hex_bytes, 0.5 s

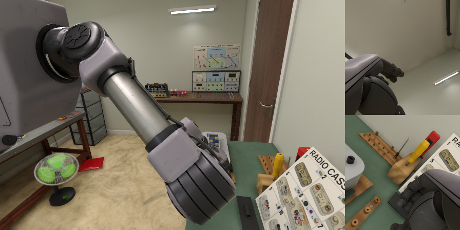R 148 454 555, 2 100 0, 100 -2 -1, 28, tips 15 25 124, 22 69 125, 5 69 125, -11 40 66, -27 38 60. L -601 209 769, 34 17 93, 1 98 -18, 96, tips 15 12 123, 26 -105 124, 5 -106 125, -16 -106 122, -40 -102 103. Base. Camera 590, -1 35 94, 100 4 0

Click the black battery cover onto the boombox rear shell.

800800800800800800B488008008008008008008008008008008008008008008008008008008008008000008008008008008008008008008008008008008008008007097BF84C
